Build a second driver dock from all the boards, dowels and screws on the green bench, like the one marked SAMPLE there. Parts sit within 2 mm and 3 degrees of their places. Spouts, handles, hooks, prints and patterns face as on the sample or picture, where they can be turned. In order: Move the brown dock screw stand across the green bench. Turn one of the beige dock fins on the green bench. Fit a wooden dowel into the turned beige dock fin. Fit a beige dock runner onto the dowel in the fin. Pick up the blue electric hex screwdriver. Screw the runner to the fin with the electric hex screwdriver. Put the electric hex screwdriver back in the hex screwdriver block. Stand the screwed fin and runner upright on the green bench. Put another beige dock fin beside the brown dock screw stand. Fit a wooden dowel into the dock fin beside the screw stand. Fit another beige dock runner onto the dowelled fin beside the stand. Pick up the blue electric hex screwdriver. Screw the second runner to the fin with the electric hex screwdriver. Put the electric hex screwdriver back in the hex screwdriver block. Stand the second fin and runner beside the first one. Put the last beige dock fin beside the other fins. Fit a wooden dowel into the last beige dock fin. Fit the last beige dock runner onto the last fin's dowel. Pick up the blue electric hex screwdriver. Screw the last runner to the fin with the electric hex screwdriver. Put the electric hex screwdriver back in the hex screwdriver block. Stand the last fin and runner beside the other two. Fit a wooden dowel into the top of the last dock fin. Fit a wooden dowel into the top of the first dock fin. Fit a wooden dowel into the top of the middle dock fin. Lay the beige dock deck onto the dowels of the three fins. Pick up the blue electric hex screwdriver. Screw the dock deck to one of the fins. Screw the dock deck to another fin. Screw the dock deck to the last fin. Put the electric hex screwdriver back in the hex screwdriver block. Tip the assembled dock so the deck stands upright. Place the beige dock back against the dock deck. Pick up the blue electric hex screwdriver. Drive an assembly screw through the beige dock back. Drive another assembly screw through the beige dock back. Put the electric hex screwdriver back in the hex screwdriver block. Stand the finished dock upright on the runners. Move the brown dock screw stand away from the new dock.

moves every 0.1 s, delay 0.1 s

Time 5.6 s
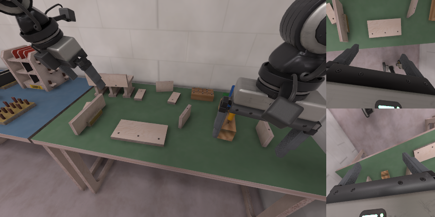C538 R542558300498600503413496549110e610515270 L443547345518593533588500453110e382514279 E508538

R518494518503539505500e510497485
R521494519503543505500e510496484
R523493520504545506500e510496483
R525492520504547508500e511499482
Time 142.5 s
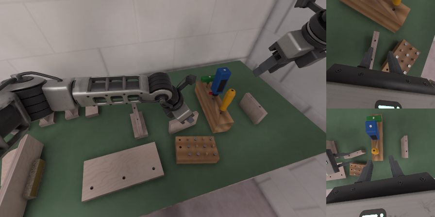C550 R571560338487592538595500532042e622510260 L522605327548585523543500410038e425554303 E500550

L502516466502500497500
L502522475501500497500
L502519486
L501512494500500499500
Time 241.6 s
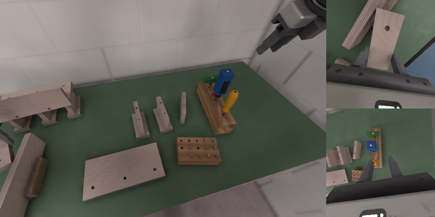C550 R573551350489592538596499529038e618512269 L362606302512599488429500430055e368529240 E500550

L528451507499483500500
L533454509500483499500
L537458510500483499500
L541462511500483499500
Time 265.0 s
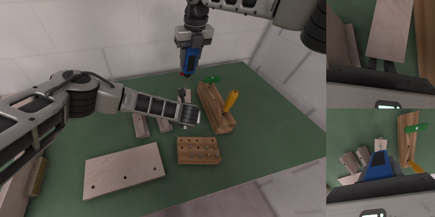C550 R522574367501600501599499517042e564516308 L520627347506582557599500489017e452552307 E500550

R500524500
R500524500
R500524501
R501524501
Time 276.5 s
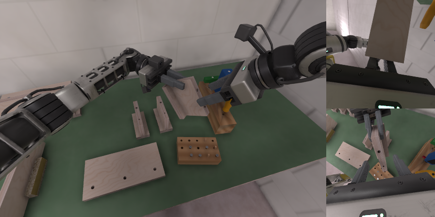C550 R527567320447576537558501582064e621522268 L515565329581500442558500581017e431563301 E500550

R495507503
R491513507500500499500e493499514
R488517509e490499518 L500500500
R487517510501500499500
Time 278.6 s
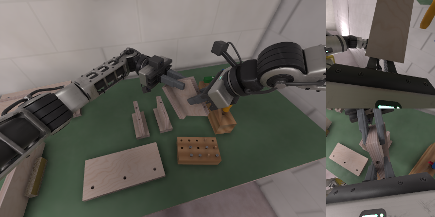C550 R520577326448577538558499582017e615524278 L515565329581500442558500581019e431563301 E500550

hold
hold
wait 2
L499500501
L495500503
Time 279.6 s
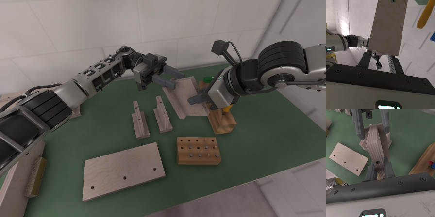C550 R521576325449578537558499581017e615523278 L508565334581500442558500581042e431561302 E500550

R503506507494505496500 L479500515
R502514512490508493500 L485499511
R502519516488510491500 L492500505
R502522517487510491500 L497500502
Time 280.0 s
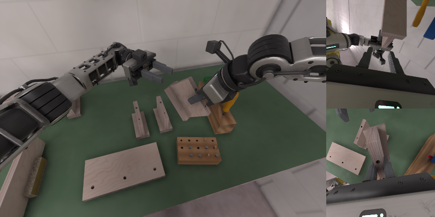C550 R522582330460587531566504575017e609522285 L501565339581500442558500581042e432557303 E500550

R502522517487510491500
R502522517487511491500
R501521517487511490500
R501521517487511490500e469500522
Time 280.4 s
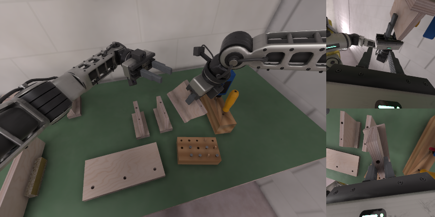C550 R522591337477596517578508562017e597523295 L501565339581500442558500581042e432557304 E500550

R501521517487511491500
R501521517487510491500
R501521516487510490500
R501520517487511490500
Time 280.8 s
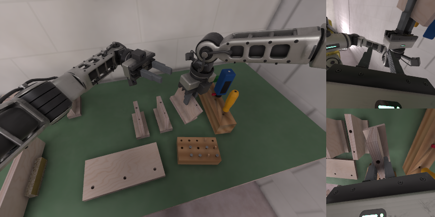C550 R523601344493600499587507548017e583526303 L501565339581500442558500581042e432557304 E500550

R501520517487511491500
R501520517487510491500
R501520514489509491500
R501521511492507493500
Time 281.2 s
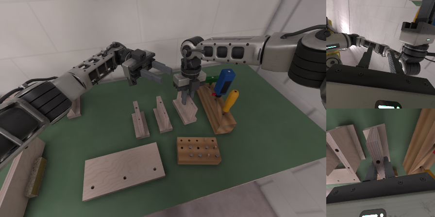C550 R523610351505598480594502534017e564534308 L501565339581500442558500581042e432557303 E500550

R501519508495505496500
R501516504
R501512502500501499500
R501507501
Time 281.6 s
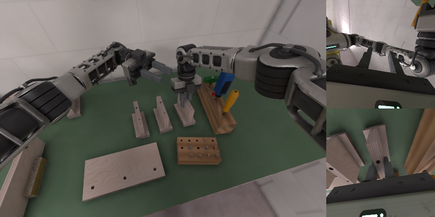C550 R523617353507597475596500529017e555541308 L501565339581500442558500581042e432557304 E500550

R500503501
hold
hold
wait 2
L500500502
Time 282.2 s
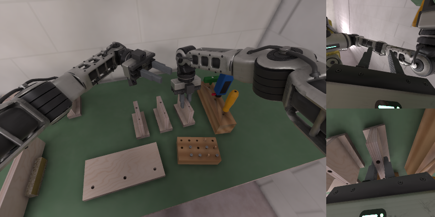C550 R523617353507597476596500529017e555541308 L501565339581500442558500581042e432557304 E500550

hold
L500501501
hold
hold
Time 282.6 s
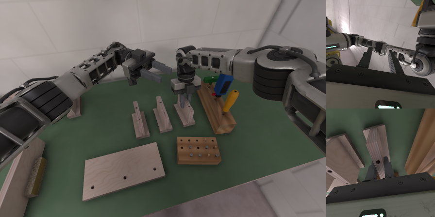C550 R523617353507597476596500529017e555541309 L501565339581500442558500581042e433557304 E500550

R500500500500500500500
hold
hold
R500500500
R500500500500500500525
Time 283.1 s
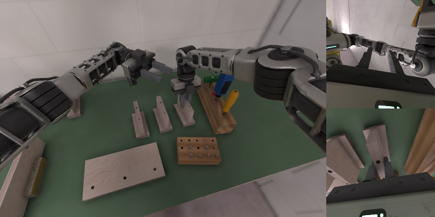C550 R523617353507597476596500529017e555541308 L501565339581500442558500581042e433557304 E500550

L495500499
L489500496
L478500492
L467500489
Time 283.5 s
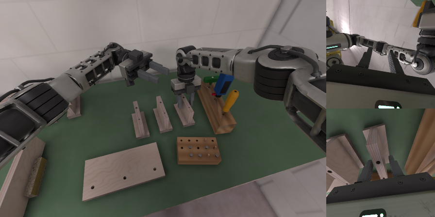C550 R523617353507597476596500529042e555540308 L496565338581500442558500581042e427559302 E500550

R500496500499500500500 L456501486
R501491499 L449501483
R501481499 L446501482
R501472498501499501500 L447501482
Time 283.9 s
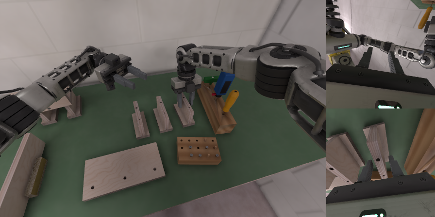C550 R523613353507597475596500529042e557538309 L476565331582500442558500582042e410561294 E500550

R501470494502495503500 L452501483
R503473489504491505500 L457501485
R505479484506487508500 L468500489
R507485479507485509500 L480500493
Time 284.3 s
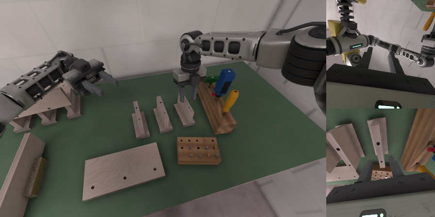C550 R524602349503598482591505541042e571529307 L458566325582500442558500582042e398560286 E500550

R508490475507485510500 L491501496
R507493472507485510500
R507495471507484510500 L500500500
R507497471507484510500
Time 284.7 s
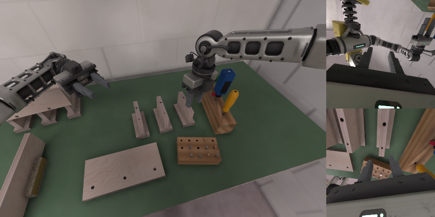C550 R528598337491599493578511561042e589526300 L455566324581500442558500581042e397560285 E500550

R507499471507484510500
R507500470506484510500
R507501471506485510500
R508503471507485510500
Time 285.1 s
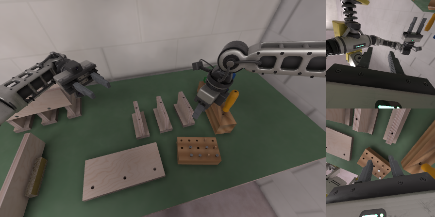C550 R531598325478597499560514579042e604528290 L455566324581500442558500581042e397560285 E500550

R508505471507484509500
R507506471507484509500e524505472
R507508471507485510500e522506470
R507510472507485510500
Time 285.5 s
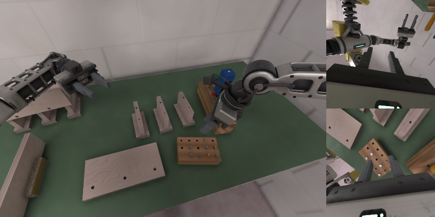C550 R534601313464593503539512592042e615530277 L455566324581500442558500581042e397560285 E500550

R507512473507485510500
R506515475507484510500
R504519479507484510500
R503521483507485509500
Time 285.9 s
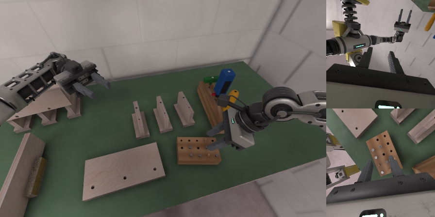C550 R536607302449586503515505599042e622534265 L455566324581500442558500581042e397560285 E500550

R502518489506489507500
R502513494504493505500
R501508497502496502500
hold
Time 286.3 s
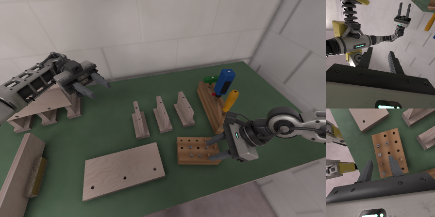C550 R537613299443582502503500600042e623537262 L455566324581500442558500581042e397560285 E500550

hold
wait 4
L500500499
hold
hold
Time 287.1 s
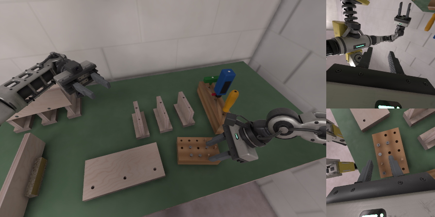C550 R537613299443582502503500600042e623537262 L455566324581500442558500581042e397560285 E500550

hold
R500500500500500500480
hold
hold
hold
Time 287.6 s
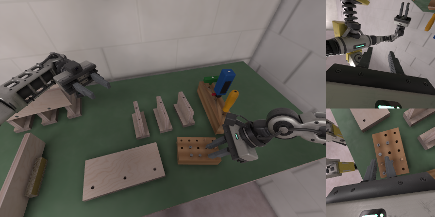C550 R537613299443582502503500600022e623537262 L455566324581500442558500581042e397560285 E500550

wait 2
R500501500
R500504500
R500509500
R500513500500499501500
R499513500
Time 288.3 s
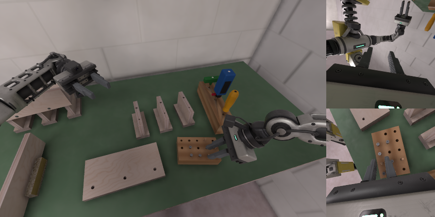C550 R537616299443582502502500600022e622538263 L455566324581500442558500581042e397560285 E500550

R499510500
R500506500
hold
hold
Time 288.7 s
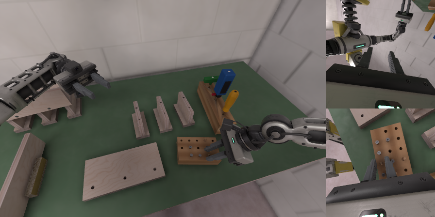C550 R537619299442582501502500600022e622539264 L455566324581500442558500581042e397560285 E500550

R500500500500500500478
hold
hold
hold
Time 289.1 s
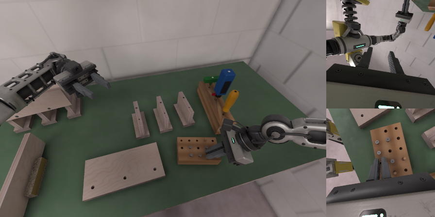C550 R537619299442582501502500600006e622539264 L455566324581500442558500581042e397560285 E500550

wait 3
R500497500
R500493500
R500485501500501500500
R499477503
R498472512499504500500
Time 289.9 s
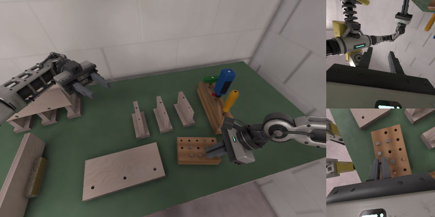C550 R537615299442582502503500600006e623537262 L455566324581500442558500581042e397560285 E500550

R496470522499508500500e499488506
R494474536500512500500
R491479547500515500500
R490485555500516500500
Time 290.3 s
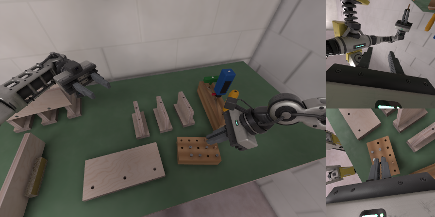C550 R535603311443582509516500599006e621534268 L455566324581500442558500581042e397560285 E500550

R490490558501517500500
R490493558501517500500
R490495558500517500500e477498532
R491496555500516500500e476497530
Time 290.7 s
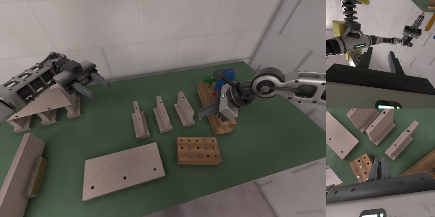C550 R530599335447582522539501592006e612533281 L455566324581500442558500581042e397560285 E500550

R492498550501515500500e477498526
R495499538501511500500
R497500524501507500500
R499499512
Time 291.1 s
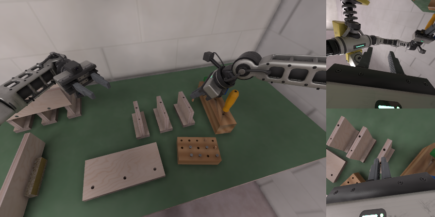C550 R528598354452582532556501583006e604533289 L455566324581500442558500581042e397560285 E500550

R500500504500501500500
hold
hold
hold
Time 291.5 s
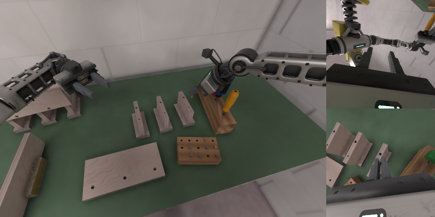C550 R527598356453582533557500582006e604533290 L455566324581500442558500581042e397560285 E500550

hold
R496501502
R492502504
R486504508
R484506511
R486508509
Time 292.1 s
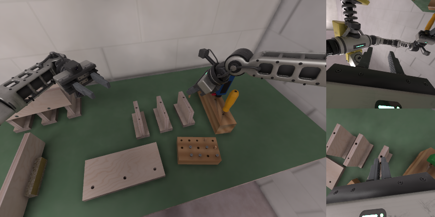C550 R523599358452582533557501582006e599534294 L455566324581500442558500581042e397560285 E500550

R491508506
R496508503
R499507501
R500505500
